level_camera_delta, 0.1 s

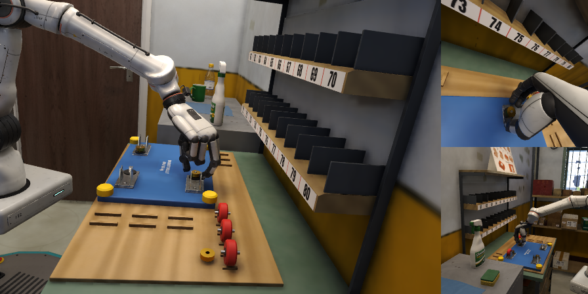R -30 358 857, 0 100 0, 88 0 -48, 42, tips 21 35 176, 34 98 178, 9 98 178, -14 57 94, -31 56 84. Base. Camera 423, 4 31 95, 99 -12 0

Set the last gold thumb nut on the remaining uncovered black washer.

R507473496500505500502t500499500i500501500m500501500r500500499l500500500 B500500500
